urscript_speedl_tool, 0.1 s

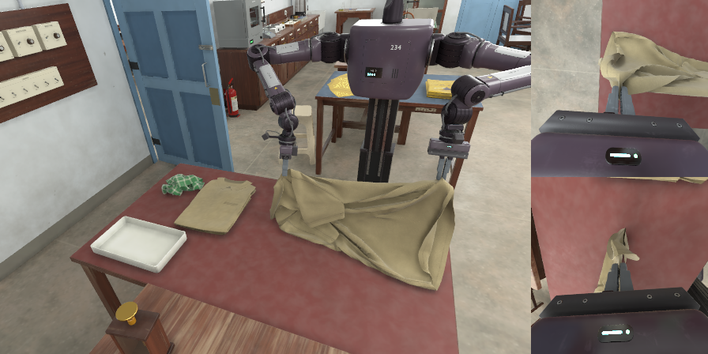R 30 700 1086, -11 96 -24, 10 25 96, 3. L 542 615 874, -11 96 -24, -92 0 38, 4. Base. Camera 932, -4 55 83, 100 7 0

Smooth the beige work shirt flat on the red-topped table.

speedl(in_tool([0.036, -0.113, -0.092, 0.33, 0.16, -0.34]), a=5) # right
rq_move(255) # right
speedl(in_tool([0.122, -0.003, -0.103, -0.01, 0.31, -0.01]), a=5) # left
rq_move(255) # left
set_base([0.000, 0.000, 0.00])
